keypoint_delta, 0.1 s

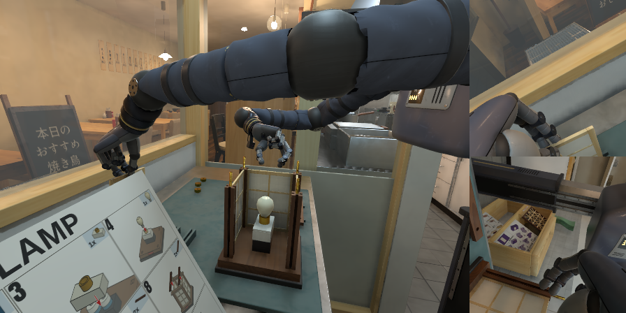R 108 182 678, -16 49 -86, 98 -3 -21, 36, tips 15 21 124, 24 72 125, 6 73 125, -10 40 66, -21 39 59. L -245 183 547, 5 98 20, 97 0 -24, 0, tips 14 -41 125, 24 -54 126, 6 -55 125, -10 -40 60, -21 -40 54. Base. Camera 380, 1 24 97, 100 -2 0

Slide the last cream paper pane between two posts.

R500500500496500501505500499t500500500i500500500m500500500r500500500l500500500 L499492500501499501501499501t502480492i498511495m500508496r500499497l500499498 B500500500
